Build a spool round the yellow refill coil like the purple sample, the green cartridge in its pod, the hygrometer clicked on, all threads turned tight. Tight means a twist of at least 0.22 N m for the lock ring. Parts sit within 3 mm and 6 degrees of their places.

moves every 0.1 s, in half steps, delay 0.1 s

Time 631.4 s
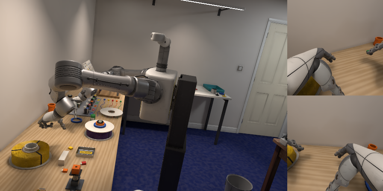C516 R395651588492588453403504525104t509490633i526611635m507613635r489543572e461585679 L390652545504588548600494502103t509510633i526388635m507387635r489456571e436551455

R548500608501510497500 L530498603498510501500
R548500608501510497500 L532498602500510500500
R549500605502508499500 L530496603500510500500e462514580
R550500602502508499500 L532498602500508500500e464512588
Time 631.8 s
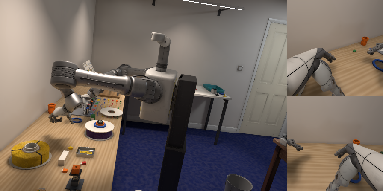C516 R404651611489588454405505532104t509490633i526611635m507613635r489543572e476582696 L396652567507588547600495494103t509510633i526388635m507387635r489456571e427555470

R552498602502510499500 L535498603500508500500e468512588
R554498601501510497500 L536498600498510501500e474514590
R555498598501508497500 L538498599498510501500e478514590
R555498598502508499500 L538496599501510502500e482512590
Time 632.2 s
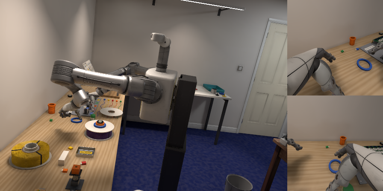C516 R413651630486588455408505538104t509490633i526611635m507613635r489543572e494577709 L402652586510588545599494489103t509510633i526388635m507387635r489456571e420557488

R557498597502510499500 L540498599501510502500e488510596
R558500596500510500500 L540498599500508500500e492512592
R557498597500510500500 L541498598500508500500e498516594
R557498597502508499500 L541498598501510502500e503514596
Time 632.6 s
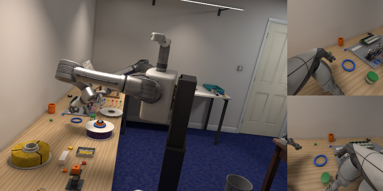C516 R426651654483589457411505545104t509490633i526611635m507613635r489543572e514569717 L411651610514589544598494481103t509510633i526388635m507387635r489456571e417559508

R558498595502508499500 L540498599501510502500e507512591
R558498595502510499500 L539496597500510500500
R556496595502510499500 L539496597500510500500
R556498595502510499500 L540496599501508502500
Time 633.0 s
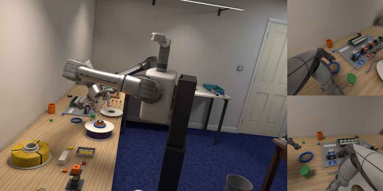C516 R438651675481589459414504551104t509490633i526611635m507613635r489543572e532560719 L419651632517589542596494474103t509510633i526388635m507387635r489456571e419562528

R557498597500510500500 L540498599501508502500
R558498595500510500500 L540498599501510502500
R555500589502508499500 L537498593501510502500
R551502580502508499500 L536500587500508500500
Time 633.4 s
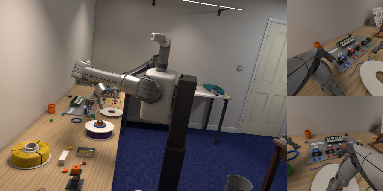C516 R450651696478589461418505557104t509490633i526611635m507613635r489543572e546552718 L427652653519589540594495467103t509510633i526388635m507387635r489456571e424565547

R538502557500508500500 L528502560500506500500
R522502527 L515502528
R511504508 L506502508
R508504503 L504504505503502501500
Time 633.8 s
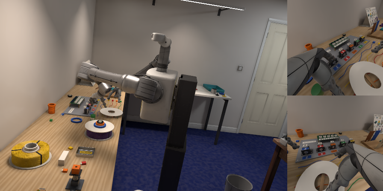C516 R456652707477589462420505560104t509490633i526611635m507613635r489543572e553549716 L432652665520590539593495464103t509510633i526388635m507387635r489456571e430568558

R510504502500502500500 L505504506
R511504506 L509502509
R510504507501502502500 L509502509500502500500
R509504505 L508504507
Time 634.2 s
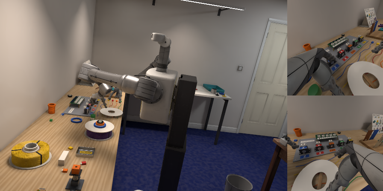C516 R458653710477590462421505561104t509490633i526611635m507613635r489543572e554549716 L434653667520590540593495463103t509510633i526388635m507387635r489456571e431569560

R509502505502502499500 L508504507
R509502505 L508502507
R508504503 L508502507500502500500
R509504505 L508504507
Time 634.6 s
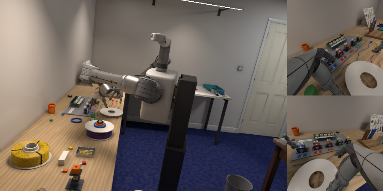C516 R460654712476590463422505562104t509490633i526611635m507613635r489543572e555549716 L435655669521590539592495462103t509510633i526388635m507387635r489456571e432570562

R514510507498502501500e535538504 L511510510500502500500
R526522512498504501500e549556501 L517522518501504502500
R539532517498504501500 L525534521501506502500e516554521
R548534522500506500500 L525534519500506500500e515562513
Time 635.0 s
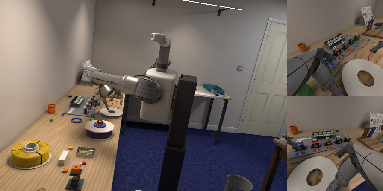C516 R461658713476590463422505563104t509490633i526611635m507613635r489543572e556552717 L437659673522590538591495459103t509510633i526388635m507387635r489456571e434573565

R559550521500510500500 L523544507500504500500e512572503
R555548518501510502500e538542500 L519538502501504502500e512560501
R539536508501508502500e518530500 L515528499e511546499
R515518499e503518501 L508516498e507530497
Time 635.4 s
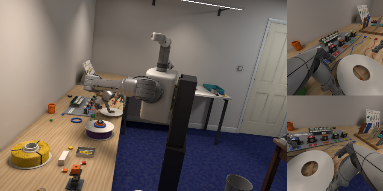C516 R469665716475590464425505565104t509490633i526611635m506613635r489543572e563559717 L441666675523590537590495456103t509510633i526388635m507387635r489456571e436585566

L503506496e504514500
R501500497
hold
hold
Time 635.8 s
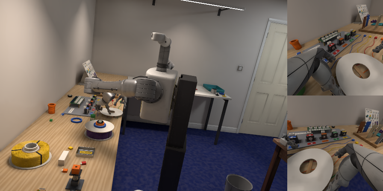C516 R471668716474590464426505567104t509490633i526611635m506613635r489543572e563561717 L442669675523590537590496456103t509510633i526388635m507387635r489456571e437589565

hold
hold
L500496496
L499496494
hold
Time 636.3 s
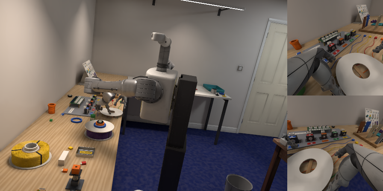C516 R471668716474590464426505567104t509490633i526611635m506613635r489543572e563561717 L442668675523590537590496456103t509510633i526388635m507387635r489456571e437589565

hold
hold
R500502496 L504502498
R500508496 L504506498e505522496
R498514496 L503512496e505530497
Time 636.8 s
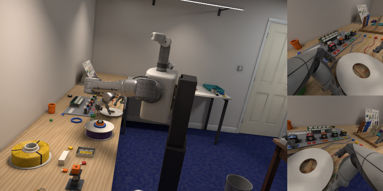C516 R471669716474590464426505567104t509490633i526611635m506613635r489543572e563561717 L442669674523590537590496456103t509510633i526388635m507387635r489456571e437589565

R497518495 L501518497500502500500e507532497
R497520495 L502522499
R498520496 L503520496
R501518497e488518503 L503516496e509522500
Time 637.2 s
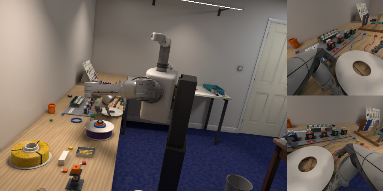C516 R470673716474590464426505567104t509490633i526611635m506613635r489543572e562564718 L442673674523590537589495455103t509510633i526388635m507387635r489456571e438595564

R502512495e486510504 L502510499e509526500
R495502489 L506506504e512524501
R492500484 L511500508e514522507
R490496483 L512498512e516512515
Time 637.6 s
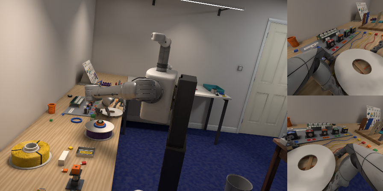C516 R469676715474590464426505567104t509490633i526611635m506613635r489543572e560566718 L443676675523590537589495455103t509510633i526388635m507387635r489456571e439599563

R492498482 L512498512
R497496488e486496502 L508494507
R498492492 L506492504
R498482492 L505484502t500498501
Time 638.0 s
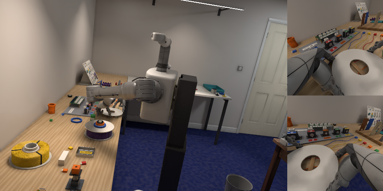C516 R468676713474590465426505567104t509489632i524612635m506613635r489543572e557565719 L444676677523590537589496455103t509512632i525387634m507387635r489456571e441600565

R498474492 L507474501
R499466494t500502501i502500500 L506464499t500496501i502502501
R499464494 L506462499
R499468494i503500500 L504468500
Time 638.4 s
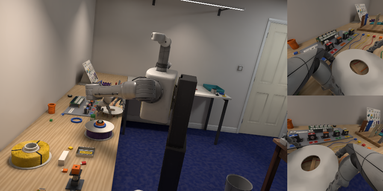C516 R468670713474590465425505567104t509488632i524613635m506613635r489543572e557560718 L444670677523590537589496455103t509512632i525387635m507387635r489456571e440598565

R497478493t500503501 L505478502t501496501
R497488495 L507488501i502502501
Lt501495501
Rt500503501 Li502503501
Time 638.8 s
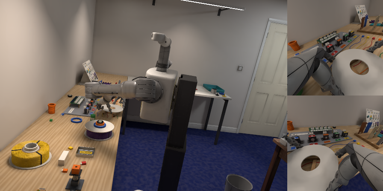C516 R468667713474590465426505567104t509489633i525613635m506613635r489543572e558557717 L444667677523590537589496455103t509512632i525387634m507387635r489456571e438595565

Rt500503501 Lt501495501
Ri503499500
R497494493500498500500t501504501 L504492500502498499500i502505502
R493490490500496500500 L504490498502496499500
R487484486501492502500 L504484494500494500500i502506502
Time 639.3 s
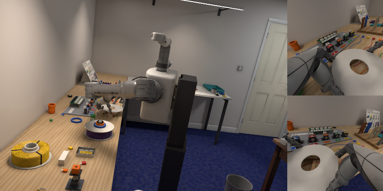C516 R468667713475590465425505566104t509490633i525612635m506613635r489543572e558556717 L444667677523590537590496456103t509510632i526386634m507387635r489456571e438595565

R483482488501490502500 L503480492500492500500
R481484489500490500500e510524502 L504478494502490499500
R482484491500492500500e526534503 L504480494501490497500i502505502
R487482491498492501500i504499500e527536501 L505482496499492498500
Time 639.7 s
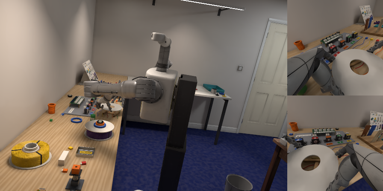C516 R465664712477590464421505561104t509489633i525613635m506613635r489543572e558557717 L443664675520590539592496462103t509511632i525387635m507387635r489456571e437593564

R488480493498490501500e527536501 L506480495500492500500i502506502
R481476491500488500500t501505501e521538501 L503474492502488499500
R473470490500486500500 L501470488502486499500
R468466484501484502500i504499500 L497468484500484500500
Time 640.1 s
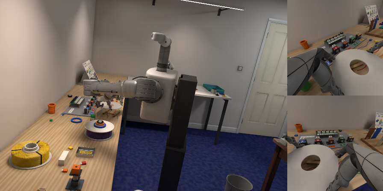C516 R462660712479590462418505556104t509489633i525613635m506613635r489543572e563562717 L443660674518590540594495467103t509511632i526387635m507387635r489456571e436591563

R463468478501484502500i504500500 L492468479500484500500
R457472469500486500500i504500499 L485472472500486500500i502507502
R451476461498486501500 L474476464502488499500
R441478450498488501500i504500499 L465480454502488499500
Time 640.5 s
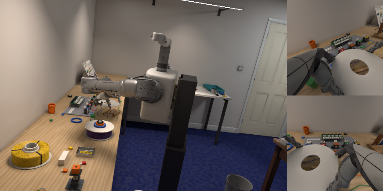C516 R453654708484590460412505546104t509490632i526613635m506613635r489543572e561567718 L439654668513590541598495479103t509511632i525387635m507387635r489456571e433587561

R438482443500488500500i504501499 L460484448500490500500e476498458
R435482438500490500500 L457484445500492500500e475498452
R435484436500490500500 L454484444500492500500e475492452
R435484436501490502500 L453484442500490500500i503508502
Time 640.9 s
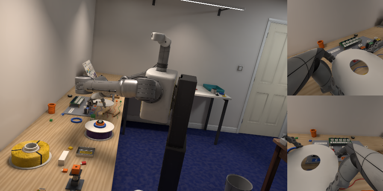C516 R441651698487590459408505539104t509490632i526614634m506613635r489543572e552573720 L429651656510590543599496487103t509511632i525387634m507387635r489456571e427585550

R435486436498490501500i503501499 L453486442500490500500i503508503
R435486431498490501500 L454486440502490499500
R438488423500490500500i503502499 L457488432502492499500
R440490413501490502500 L456490421500492500500i502509503
